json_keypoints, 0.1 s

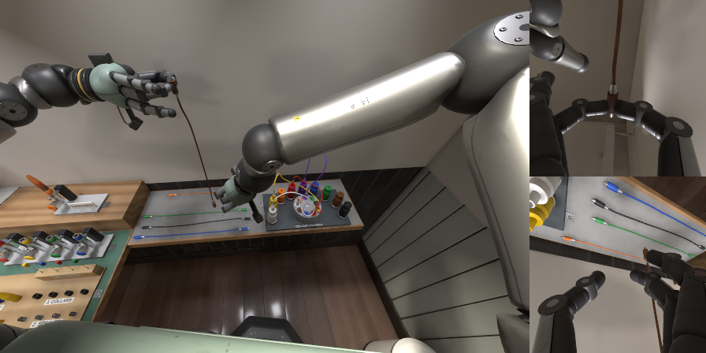R 473 123 1065, 40 33 -85, -64 77 0, 29, tips 0 -24 145, 23 41 147, 0 23 147, -23 41 147. L 510 224 1377, 15 -99 0, 99 15 1, 5, tips 0 6 129, 23 -79 145, 0 -17 130, -23 -89 140. Base. Camera 135 10 1513, 69 6 -72, 8 -100 0
{"right": {"points": [424.5, 84.0, 1167.6, 488.6, 104.4, 1065.2, 457.2, 142.5, 1065.0], "thumb": [0.0, -24.5, 144.9], "index": [23.0, 41.2, 146.9], "middle": [0.0, 22.6, 146.7], "ring": [-23.0, 41.0, 146.7]}, "left": {"points": [491.2, 342.5, 1377.4, 522.0, 225.9, 1377.1, 497.4, 222.1, 1376.9], "thumb": [0.0, 5.5, 129.2], "index": [23.0, -79.3, 144.8], "middle": [0.0, -17.1, 130.3], "ring": [-23.0, -88.9, 140.1]}, "base": [0.0, 0.0, 0.000]}

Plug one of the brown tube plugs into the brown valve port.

{"right": {"points": [424.5, 98.2, 1157.5, 488.8, 118.7, 1055.2, 457.3, 156.9, 1055.1], "thumb": [0.0, -24.6, 144.8], "index": [23.0, 41.5, 147.1], "middle": [0.0, 22.7, 146.7], "ring": [-23.0, 41.3, 146.8]}, "left": {"points": [490.8, 344.2, 1372.6, 519.1, 227.2, 1371.9, 499.3, 224.1, 1371.8], "thumb": [0.0, -10.5, 115.8], "index": [23.0, -79.5, 144.7], "middle": [0.0, 10.1, 112.0], "ring": [-23.0, -89.1, 139.8]}, "base": [0.1, 0.0, 0.000]}
